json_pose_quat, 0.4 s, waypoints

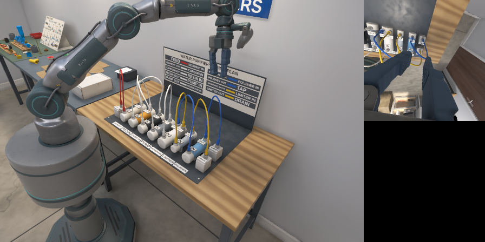R 652 -273 385, -12 -26 -96, 24 -94 22, 30. Base. Camera 56 -876 727, 46 68 -57, 84 -54 4
{"arm": {"position": [0.652, -0.273, 0.385], "rotation": [0.123, 0.983, 0.115, -0.075], "gripper": 0.030}, "base": [0.000, 0.000, 0.000]}

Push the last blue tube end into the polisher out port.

{"arm": {"position": [0.651, -0.272, 0.385]}}
